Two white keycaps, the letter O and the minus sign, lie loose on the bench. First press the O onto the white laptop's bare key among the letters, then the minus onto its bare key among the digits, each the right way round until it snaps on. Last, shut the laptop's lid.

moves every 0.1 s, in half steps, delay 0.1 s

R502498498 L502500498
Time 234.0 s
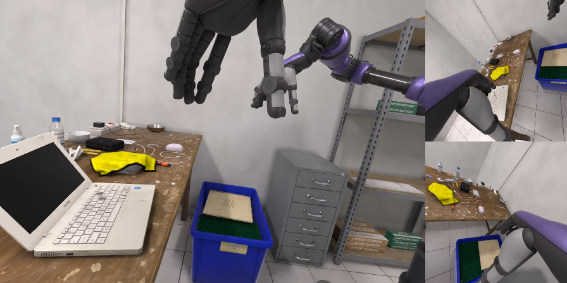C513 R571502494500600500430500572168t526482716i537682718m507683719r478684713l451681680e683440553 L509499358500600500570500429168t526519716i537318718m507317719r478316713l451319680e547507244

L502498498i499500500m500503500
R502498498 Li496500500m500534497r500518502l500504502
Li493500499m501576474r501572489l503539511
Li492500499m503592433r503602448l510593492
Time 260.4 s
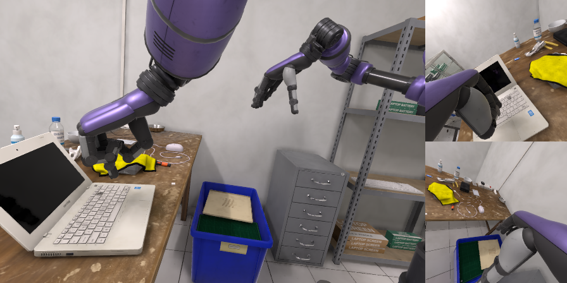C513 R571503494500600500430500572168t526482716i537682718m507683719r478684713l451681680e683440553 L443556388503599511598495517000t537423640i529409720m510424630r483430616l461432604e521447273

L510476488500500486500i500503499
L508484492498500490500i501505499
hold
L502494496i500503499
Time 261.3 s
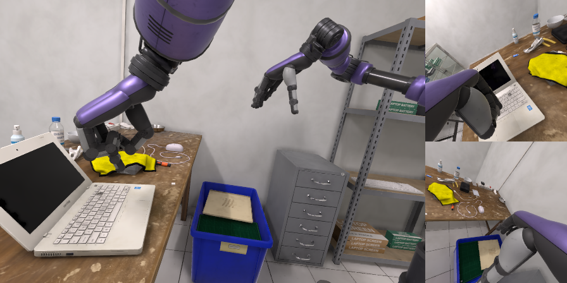C513 R571503494500600500430500572168t526482716i537682718m507683719r478684713l451681680e683440553 L445552387512599511598486517000t537423640i530416718m510423630r483430616l461432604e522446271

L494514500498500510500
L490522502498498516500
L486528506497498520500e477488549
L482536505497500524500
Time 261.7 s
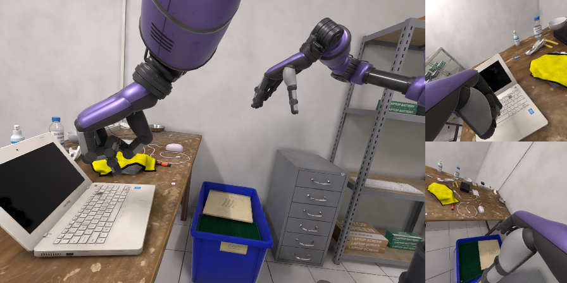C513 R571503494500600500430500572168t526482716i537682718m507683719r478684713l451681680e683440553 L442555387504599510598495518000t537423640i530416718m510423630r483430616l461432604e521446273

L480542507497500526500
L482540507497500526500
L486536508497500524500
L490538504497500518500
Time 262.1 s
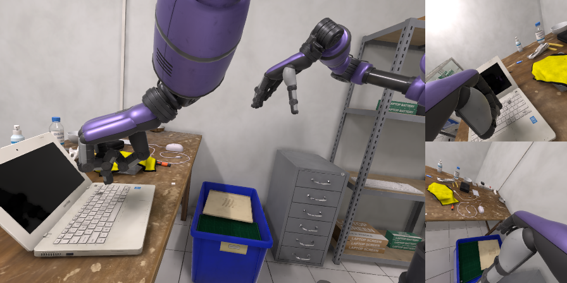C513 R571503494500600500430500572168t526482716i537682718m507683719r478684713l451681680e683440553 L436564389486599506598513517000t537423640i530416718m510423630r483430616l461432604e518446280

L494540502500502512500
L496534500
L500524498502500502500
L502508498
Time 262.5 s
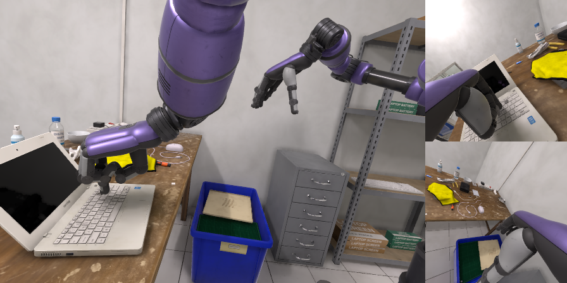C513 R571503494500600500430500572168t526482716i537682718m507683719r478684713l451681680e683440553 L434572390478597505596520517000t537423640i530416718m510423630r483430616l461432604e515447287

hold
hold
L500498496
hold
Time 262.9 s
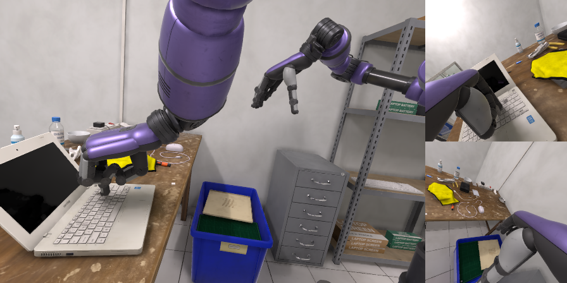C513 R571502494500600500430500572168t526482716i537682718m507683719r478684713l451681680e683440553 L434573390478597506596520517000t537423640i530416718m510423630r483430616l461432604e514447287

hold
L500502498500500502500
L500506498
L500508498
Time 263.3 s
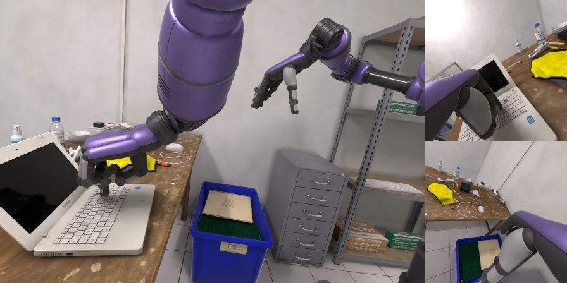C513 R571502494500600500430500572168t526482716i537682718m507683719r478684713l451681680e683440553 L434574390478597506596521517000t537423640i530416718m510423630r483430616l461432604e514447287

L500506498
Li500501500
hold
L506500496
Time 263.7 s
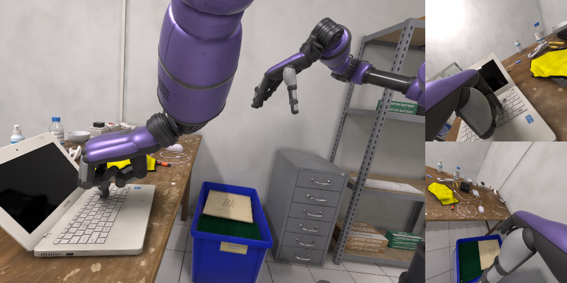C513 R572502494500600500430500572168t526482716i537682718m507683719r478684713l451681680e683440553 L434575391478597506596521517000t537423640i530417718m510424630r483430616l461432604e514448288

L508500496i500498501
L510500498
L508498498
L506492496
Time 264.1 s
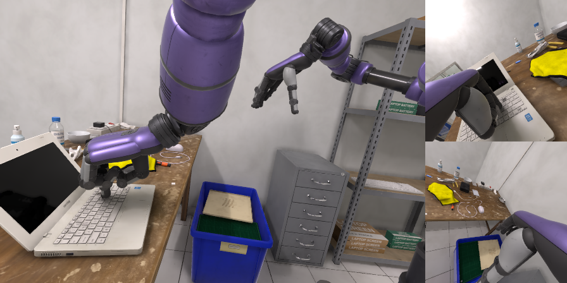C513 R572502494500600500430500572168t526482716i537682718m507683719r478684713l451681680e683440553 L435575391477597506596521517000t537423640i530415718m510423630r483430616l461432604e514448288

L504484496
L502474496i500501500
L502464496500500498500
L504458494500500492500
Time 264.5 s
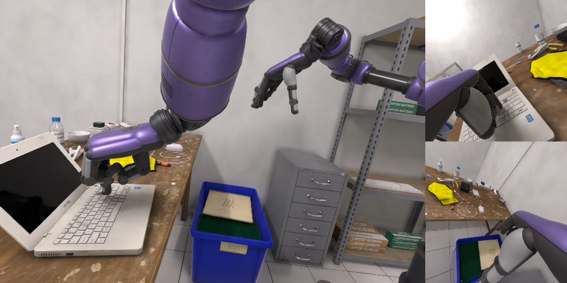C513 R571502494500600500430500572168t526482716i537682718m507683719r478684713l451681680e683440553 L435572391478597506596521517000t537423640i530416718m510423630r483430616l461432604e514447287

L508454492500500488500
L514454488503500482500
L518456485503500476500
L519454483503500474500
